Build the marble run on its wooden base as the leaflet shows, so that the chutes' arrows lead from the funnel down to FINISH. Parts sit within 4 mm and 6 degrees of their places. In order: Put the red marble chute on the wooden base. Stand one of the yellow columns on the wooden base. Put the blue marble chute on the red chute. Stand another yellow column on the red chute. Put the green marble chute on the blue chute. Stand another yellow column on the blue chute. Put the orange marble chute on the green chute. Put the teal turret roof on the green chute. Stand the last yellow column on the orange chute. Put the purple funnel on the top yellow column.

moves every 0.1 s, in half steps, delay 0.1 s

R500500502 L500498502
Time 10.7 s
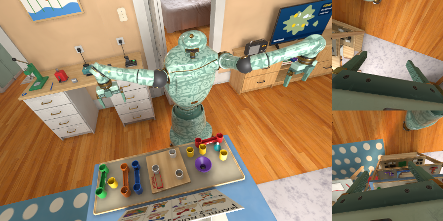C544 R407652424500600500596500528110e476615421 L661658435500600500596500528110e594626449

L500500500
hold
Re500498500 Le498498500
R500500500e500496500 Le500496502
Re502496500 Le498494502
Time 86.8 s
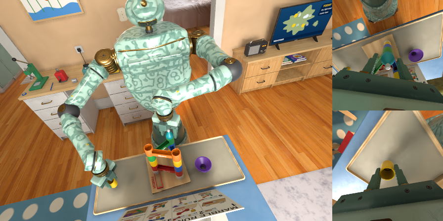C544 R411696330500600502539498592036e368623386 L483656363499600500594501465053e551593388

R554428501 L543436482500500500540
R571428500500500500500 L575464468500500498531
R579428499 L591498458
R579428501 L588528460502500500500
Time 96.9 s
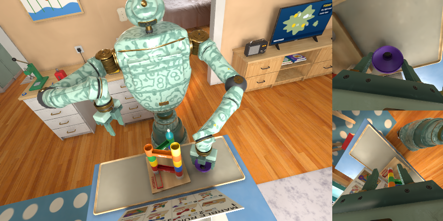C544 R431635362500600500539500592053e363598383 L520694342500600499594500466078e564620397

L496444497
L493422495
L487406492
L482398487
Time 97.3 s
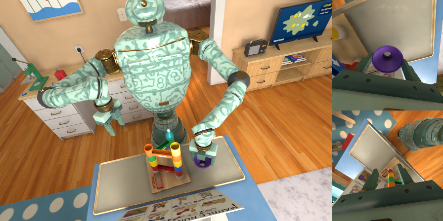C544 R431635362500600500539500592053e363598383 L519681341500600499594500465078e566614396

L480394485
L480394485
L480394485
L480394485
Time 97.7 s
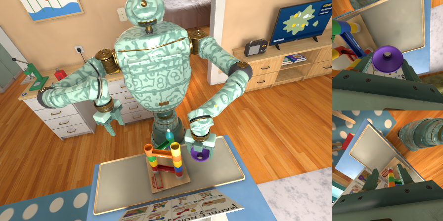C544 R431635362500600500539500592053e363598383 L515659338500600499594500465078e564602393

L480394485502500498500
L478396485
L472398480
L463406473
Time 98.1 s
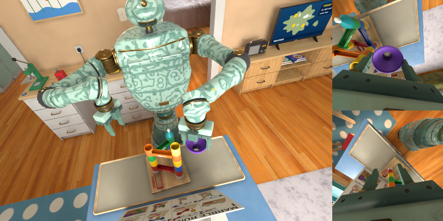C544 R431635362500600500539500592053e363598383 L510637335500600500594500465078e558588390

L452416465
L445430458
L445450458
L453470463
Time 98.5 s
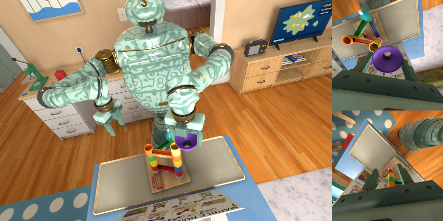C544 R431635362500600500539500592053e363598383 L500620327500600501594501465078e541578388

L467490475
L480504485
L491508493498502500500
hold
